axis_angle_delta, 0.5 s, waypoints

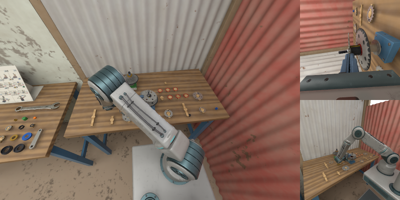R 478 141 144, 25 -96 -15, -3 15 -99, 1. Base. Head -7 52. Camera -2 141 729, 61 -7 -79, -12 -99 0

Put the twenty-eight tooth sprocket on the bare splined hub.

position: 0.0 0.8 -0.2; rotation: -0.94 -0.19 -0.28 0.3; gripper: 0.0
base: 0.0 0.0 0.0
